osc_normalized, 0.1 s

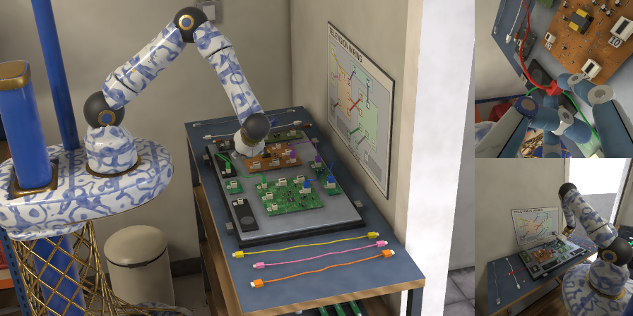R 449 4 104, 1 74 -67, -1 -67 -74, 23, tips 0 29 102, 15 4 150, -14 4 149. Base. Camera 116 -1710 1053, 15 86 -49, 98 -21 -6

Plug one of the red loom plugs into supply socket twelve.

[0.000, 0.000, 0.000, 0.000, 0.000, 0.000, 0.88, 0.000, 0.000, 0.000, 0.000, 0.000, 0.000, 0.000, 0.000, 0.000, 0.000, 0.000, 0.000]
